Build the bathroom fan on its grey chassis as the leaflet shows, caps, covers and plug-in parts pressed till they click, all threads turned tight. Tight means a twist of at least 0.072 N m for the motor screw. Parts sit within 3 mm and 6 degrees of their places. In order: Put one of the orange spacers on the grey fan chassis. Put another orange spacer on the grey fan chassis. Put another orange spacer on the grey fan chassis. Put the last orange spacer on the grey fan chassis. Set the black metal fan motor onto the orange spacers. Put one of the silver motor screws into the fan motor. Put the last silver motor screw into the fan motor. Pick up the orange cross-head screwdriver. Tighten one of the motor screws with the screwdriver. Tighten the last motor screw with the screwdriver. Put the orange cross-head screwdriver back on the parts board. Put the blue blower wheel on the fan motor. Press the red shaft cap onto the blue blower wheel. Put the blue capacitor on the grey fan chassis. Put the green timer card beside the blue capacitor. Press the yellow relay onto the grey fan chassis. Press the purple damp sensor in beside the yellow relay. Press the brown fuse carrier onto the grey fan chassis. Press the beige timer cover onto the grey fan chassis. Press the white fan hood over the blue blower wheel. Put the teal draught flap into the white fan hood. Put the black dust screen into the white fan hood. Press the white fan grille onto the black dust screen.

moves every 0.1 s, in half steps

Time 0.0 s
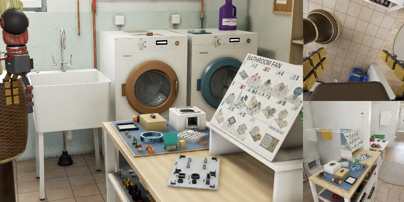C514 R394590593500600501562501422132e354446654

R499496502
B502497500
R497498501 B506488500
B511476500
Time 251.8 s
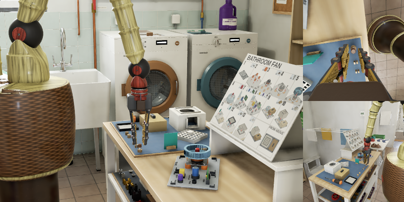C514 R489637653500600500401500483024e452470659

R496526503
R497514501
hold
hold
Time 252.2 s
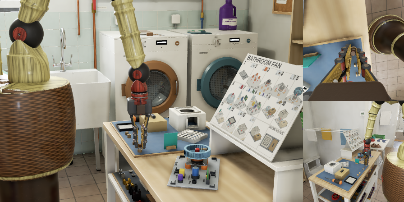C514 R489641654500600500401500483012e454473659

R496496500
hold
hold
R498484499
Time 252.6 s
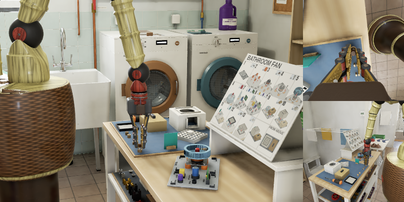C514 R489640654500600500401500483011e454473659

R499472497
R502462481
R506462459500502500500
R515466425500504500500
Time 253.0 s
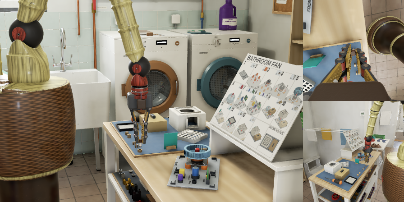C514 R490634648500600500401500484011e451468657

R527474402500506500500
R536480391500506500500
R540488393497508501500
R547488396497508501500
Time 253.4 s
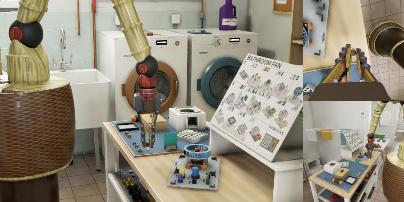C514 R498631625500600501401500489011e450469645

R550490400497506501500
R558490401498506499500
R563490404496506498500
R570490409498508499500
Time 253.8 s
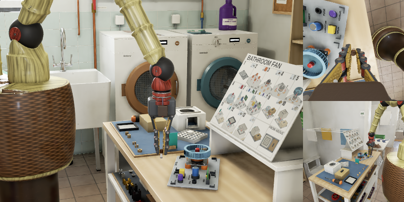C514 R511629605499600501400499493011e454475634

R574490413498508499500
R579494418499506497500
R581500423497506496500
R575512436499506497500
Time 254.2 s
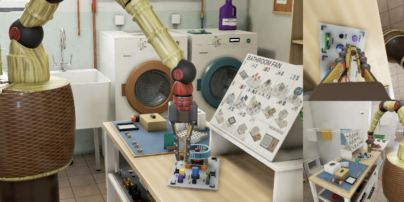C514 R528629588499600501400499498011e461486626

R562524449498506499500
R539532470
R518534486
R504520497
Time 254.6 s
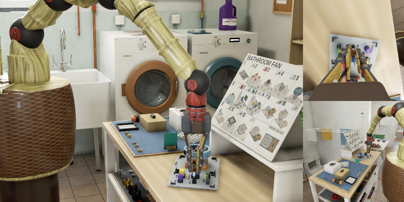C514 R535636582499600500400499500011e466498622

hold
R497494501
hold
hold
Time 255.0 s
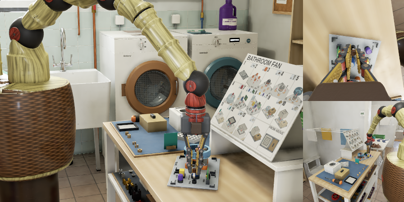C514 R535637582500600500400500500011e466498622

hold
hold
R499496502
hold
hold
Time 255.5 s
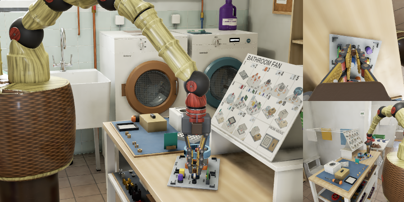C514 R536637582500600500400500500011e467499622

hold
R496498500
hold
R496500500
R497500501
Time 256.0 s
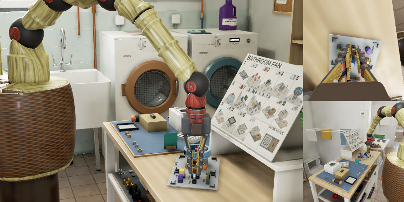C514 R536637582500600500400500500011e467499622

R497502501
hold
R496502500
R496502500
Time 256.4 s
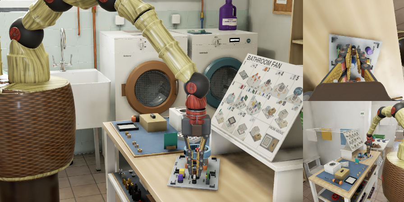C514 R536638582500600500400500500011e467499622

R496504500
R498506499
R497510501
R497496501
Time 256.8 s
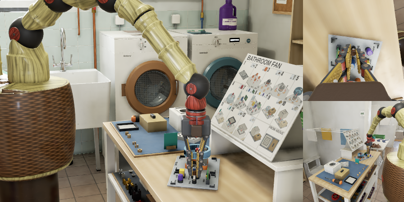C514 R536639582500600500400500500011e467501621

hold
hold
hold
hold
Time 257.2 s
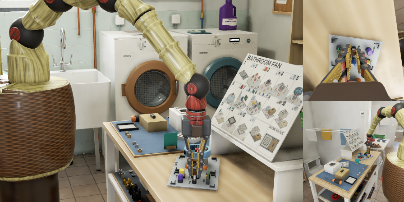C514 R536639582500600500400500500011e467500621

hold
hold
R496498498
R496500498
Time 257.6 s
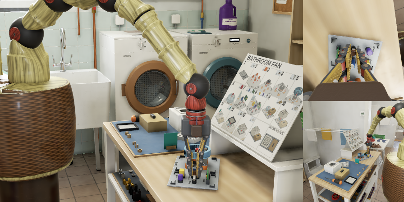C514 R536639582500600500400500500011e467500621

hold
hold
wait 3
R497498501
R497502501
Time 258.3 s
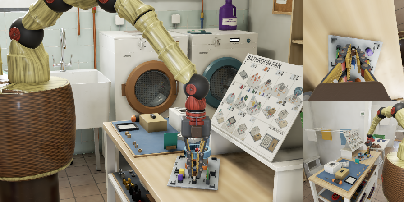C514 R536639582500600500400500500011e467500621

R497506501
R497508501
R497510501
hold
